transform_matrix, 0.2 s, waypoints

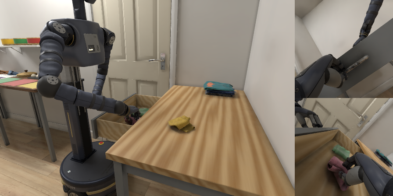R 403 -59 714, 0 35 -94, -1 94 35, 4, tips 20 40 122, 21 61 125, 4 58 125, -13 55 122, -27 57 109. L 211 52 705, 81 -8 -58, -58 6 -81, 0, tips 16 -42 122, 19 -56 124, 5 -55 124, -12 -55 121, -28 -58 109. Base. Camera 849 -879 1172, -36 88 -32, 93 37 -2
right matrix: -1.000 -0.006 0.000 0.403 -0.006 0.938 0.347 -0.059 -0.002 0.347 -0.938 0.714; gripper: 0.004; thumb: 0.020 0.040 0.122; index: 0.021 0.061 0.125; middle: 0.004 0.058 0.125; ring: -0.013 0.055 0.122; little: -0.027 0.057 0.109
left matrix: -0.106 -0.580 0.808 0.211 -0.994 0.064 -0.084 0.052 -0.003 -0.812 -0.583 0.705; gripper: 0.000; thumb: 0.016 -0.042 0.122; index: 0.019 -0.056 0.124; middle: 0.005 -0.055 0.124; ring: -0.012 -0.055 0.121; little: -0.028 -0.058 0.109
base: 0.000 0.000 0.000

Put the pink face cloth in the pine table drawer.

right matrix: -1.000 -0.007 0.002 0.402 -0.006 0.948 0.319 -0.066 -0.004 0.319 -0.948 0.706; gripper: 0.000; thumb: 0.017 0.053 0.117; index: 0.021 0.050 0.122; middle: 0.004 0.055 0.123; ring: -0.013 0.056 0.121; little: -0.027 0.058 0.109
left matrix: -0.110 -0.581 0.807 0.202 -0.994 0.064 -0.089 0.050 0.000 -0.812 -0.584 0.708; thumb: 0.019 -0.066 0.109; index: 0.020 -0.042 0.118; middle: 0.005 -0.050 0.122; ring: -0.012 -0.052 0.120; little: -0.027 -0.057 0.108
